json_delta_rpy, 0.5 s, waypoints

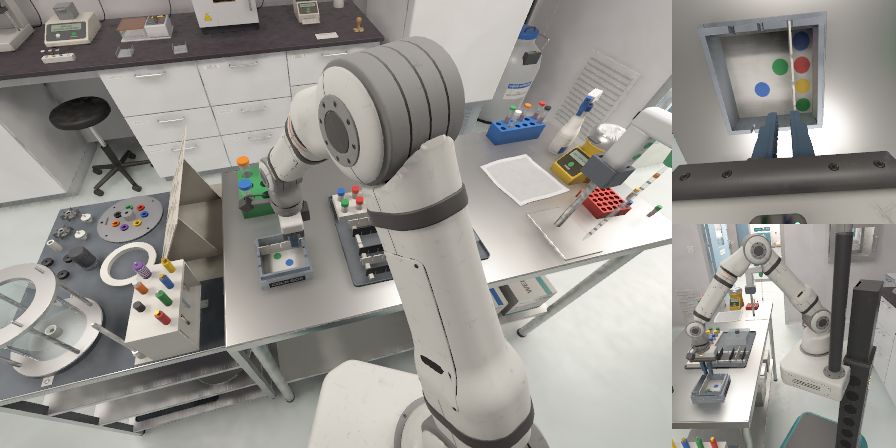R 416 373 80, 0 0 -100, 88 47 0, 13. Base. Head 13 51. Camera -3 167 700, 61 14 -78, 23 -97 0

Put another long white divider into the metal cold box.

{"arm": {"position": {"x": 26.4, "y": -196.9, "z": -5.3}, "rotation": {"roll": 0.0, "pitch": -0.1, "yaw": -1.2}, "grip": 0.16}, "base": {"forward": 0.2, "left": 0.0, "turn_left": 0.0}}
